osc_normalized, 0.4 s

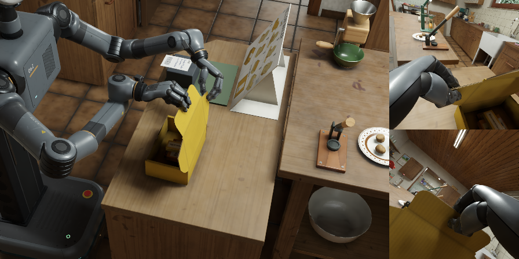R 620 -14 1056, 81 -4 -59, 59 -1 81, 0, tips 17 40 123, 24 55 125, 6 57 123, -13 55 122. L 671 132 977, -2 -74 -67, -100 5 -3, 0, tips 16 -37 124, 24 -50 123, 6 -53 125, -13 -53 122. Base. Camera 861 -1195 2179, -12 69 -72, 98 21 4

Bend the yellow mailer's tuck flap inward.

[-0.057, 0.006, -0.086, -0.021, -0.434, 0.006, 1.00, 0.000, 0.000, 0.000, 0.000, 0.000, 0.000, 0.000, 0.000, 0.000, 0.000, 0.000, 0.000, -0.011, -0.002, 0.002, -0.010, -0.012, -0.003, 1.00, 0.000, 0.000, 0.000, 0.000, 0.000, 0.000, 0.000, 0.009, -0.007, 0.000, 0.008, -0.002, 0.000, 0.000, 0.000]
